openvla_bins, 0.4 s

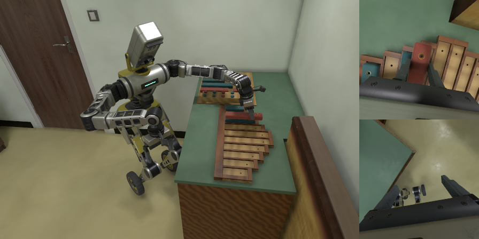R -88 154 1067, 7 80 60, -77 42 -48, 110. L 400 -28 1300, 37 78 51, -18 60 -78, 43. Base. Camera 1652, -7 -80 -60

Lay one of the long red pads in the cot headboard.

128 128 128 128 128 128 255 127 155 129 128 128 128 77 128 128 128
